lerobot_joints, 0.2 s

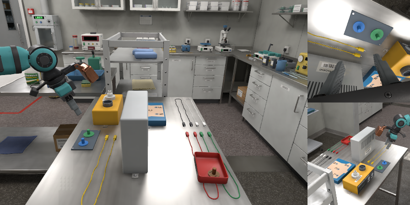R joints -29 -8 100 -1 66 1, 582 281 1060, 34 17 -93, -47 88 -1, 56. Base. Camera 763 -503 1398, 15 91 -38, 99 -16 2
{"j1.pos": -28.6, "j2.pos": -8.5, "j3.pos": 99.7, "j4.pos": -0.6, "j5.pos": 66.4, "j6.pos": 0.7, "grip.pos": 51, "forward.pos": 0.0, "left.pos": 0.0, "turn_left.pos": 0.0}

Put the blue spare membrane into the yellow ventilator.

{"j1.pos": -29.5, "j2.pos": -9.2, "j3.pos": 107.3, "j4.pos": -0.7, "j5.pos": 59.6, "j6.pos": 0.7, "grip.pos": 51, "forward.pos": 0.0, "left.pos": 0.0, "turn_left.pos": 0.0}
